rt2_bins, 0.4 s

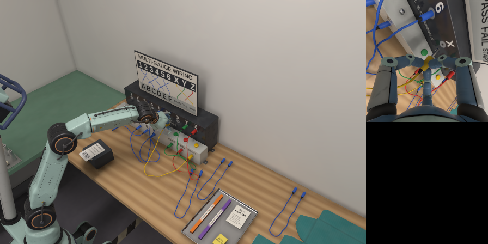R 657 -158 181, 63 6 -78, 46 -83 32, 12, tips 0 -16 132, 11 6 129, -12 8 132. Base. Camera -168 -976 1186, 58 50 -65, 64 -77 -3

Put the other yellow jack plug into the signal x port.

0 139 127 110 129 126 116 255 128 127 128 131 130 130 126 129 129 128 128 128
